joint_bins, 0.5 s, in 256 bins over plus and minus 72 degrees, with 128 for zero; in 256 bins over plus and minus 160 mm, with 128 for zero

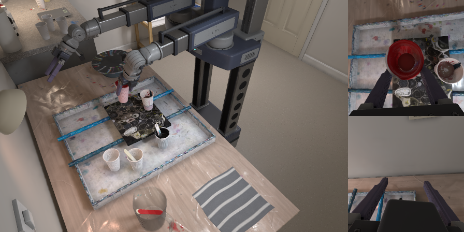R joints -5 97 122 0 -40 13, 848 -94 290, 76 8 -64, -5 -98 -18, 80. L joints 7 55 49 27 -86 83, 583 130 231, 13 -44 -89, -99 -6 -12, 55. Torso joints 704. Camera 870 976 957, -39 -58 -72, -83 56 0

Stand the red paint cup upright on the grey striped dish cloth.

128 128 128 128 128 128 255 146 131 131 127 129 153 168 128
